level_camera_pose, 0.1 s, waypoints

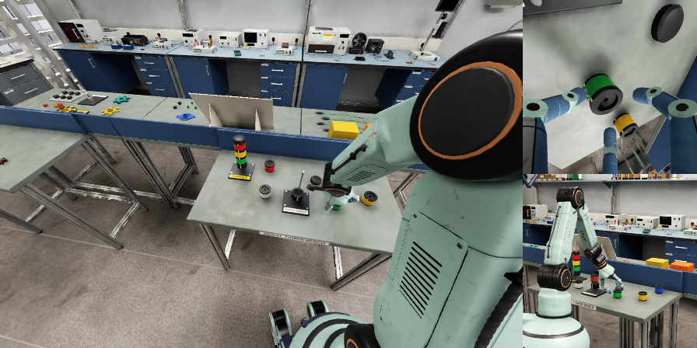R 299 576 396, 38 86 34, 64 -50 58, 66, tips 0 -41 147, 35 20 147, -35 20 147. Base. Camera 1501, 0 74 67, 100 0 0
R575644349538586534564450558066t500500500i500500500m500500500 B500500500

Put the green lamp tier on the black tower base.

R575650350538586534564449558064i499499500m501499500
